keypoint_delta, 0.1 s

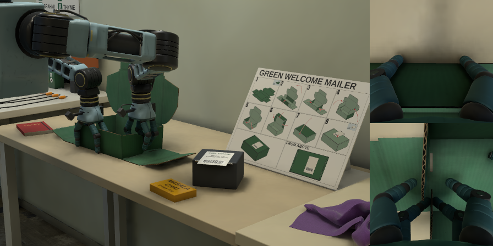R -137 487 1770, 0 100 0, -70 0 71, 46, tips 19 -31 131, 19 31 131, -19 7 128, -19 -7 128. L -307 509 1832, 1 100 2, -70 0 71, 94, tips 18 55 131, 19 -55 131, -19 -56 131, -19 56 131. Base. Camera 524, 0 23 97, 100 1 0

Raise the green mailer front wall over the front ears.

R501502501488501509509501487t500511501i500493501m500491496r500510496 L503509502495501499501499493t500501500i500500500m500500501r500480503 B500500500
